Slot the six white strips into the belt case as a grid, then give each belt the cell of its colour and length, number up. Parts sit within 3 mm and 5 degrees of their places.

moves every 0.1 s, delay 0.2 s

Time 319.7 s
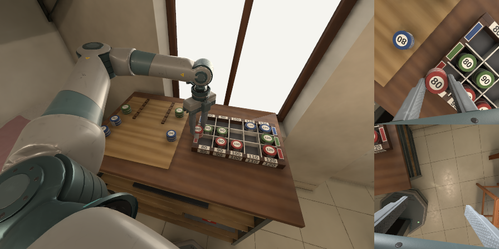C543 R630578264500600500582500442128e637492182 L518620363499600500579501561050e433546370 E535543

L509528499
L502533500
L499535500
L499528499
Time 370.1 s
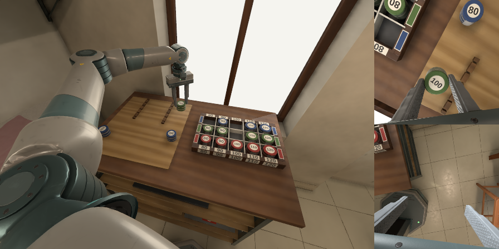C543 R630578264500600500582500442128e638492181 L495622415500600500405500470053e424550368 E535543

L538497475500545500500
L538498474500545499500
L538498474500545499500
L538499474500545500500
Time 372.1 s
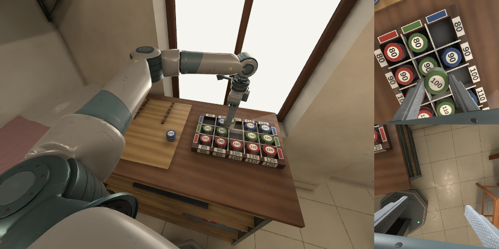C543 R630578264500600500582500442128e637492181 L555620376500600500556500583053e472550371 E535543

L511519492500521499500
L504527496
L500533498
L499534499
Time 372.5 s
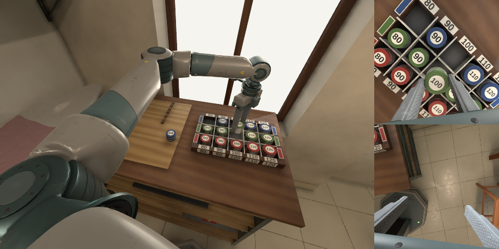C543 R630578264500600500582500442128e637492181 L562623372500600500580500560053e477552370 E535543

L499528499
L499519500
hold
L499503500
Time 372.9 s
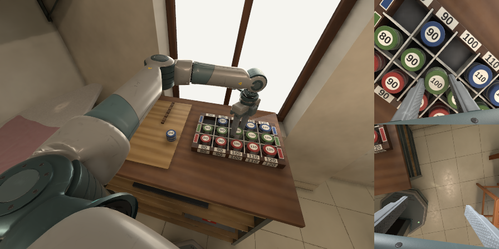C543 R630578264500600500582500442128e637492181 L562634371500600500582500558053e477557370 E535543

L499500500500501500500
hold
hold
hold
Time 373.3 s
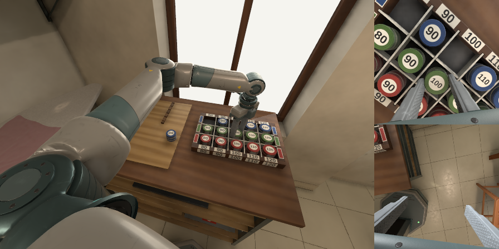C543 R630578264500600500582500442128e637492181 L562635372500600500582500558053e477558370 E535543

L498499499500500500510
L498499499500500500509
hold
hold
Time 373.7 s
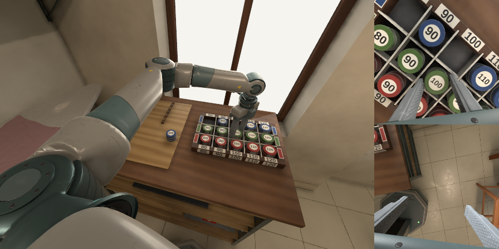C543 R630578264500600500582500442128e637492181 L562635371500600500582500557062e477558370 E535543

L499493500
L499481500
L491473500
L477474500
L458482501500501500503
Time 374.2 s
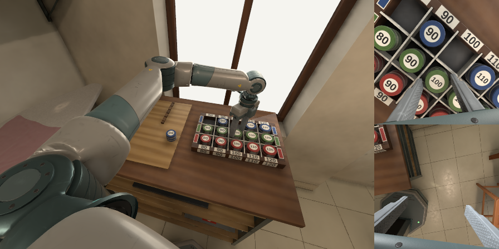C543 R630578264500600500582500442128e637492181 L562631372500600500582500557062e477556370 E535543

L441491502
L430495503500502500505
L425498503500502500500
L424499503500502500500e429498499
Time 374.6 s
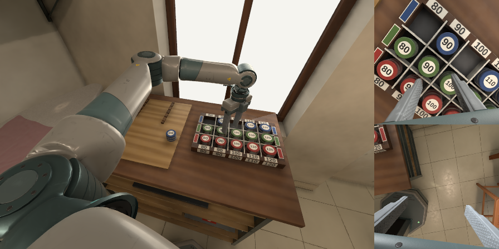C543 R630578264500600500582500442128e637492181 L547627372500600501583499556067e461553372 E535543

Re501495505 L424499503500502500500e428497495
L424499503499502501500
L423500503499502501500
L423500502499503501500
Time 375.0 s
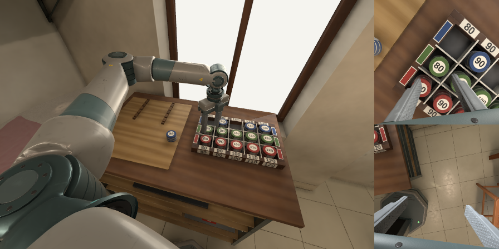C543 R630579264500600500582500442128e638493182 L523628374501600501584499554067e437554371 E535543

L423499502
L424499502500502500500
L424499503500502500500
L424499503500502501500
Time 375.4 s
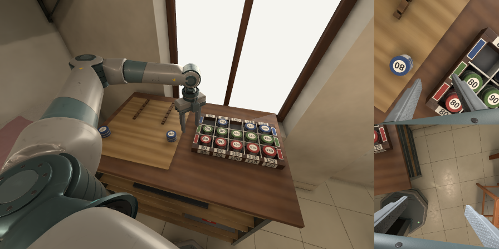C543 R630579264500600500582500442128e638492182 L499628375501600500585499552067e414555365 E535543

L424499503500502501500
L424499502500502501500
L424499502500502501500
L424499502500502501500
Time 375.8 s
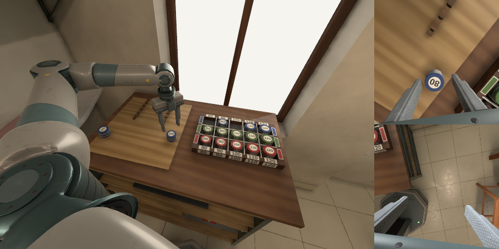C543 R630579265500600500582500442128e638492182 L475628376501600501587499550067e393555354 E535543

L424500502500502500500
L424500503500502500500
L424499503500502500500
L424499503500502501500e462503452
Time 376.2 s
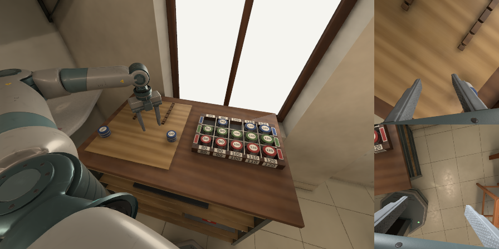C543 R630579265500600500582500442128e638492182 L451629378501600500588499548067e375556338 E535543

Re500503501 L425499502500503501500e466506452
L425499502
L425498502500502501500
L425499502500502500500
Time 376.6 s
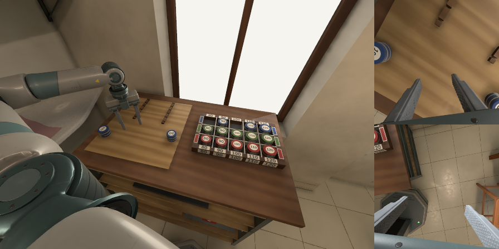C543 R630578265500600500582500442128e638492182 L427628379501600500589499546067e363556322 E535544

L424499502e480503459
L430500502501502501500e484504465
L440501502501502501500
L457502501
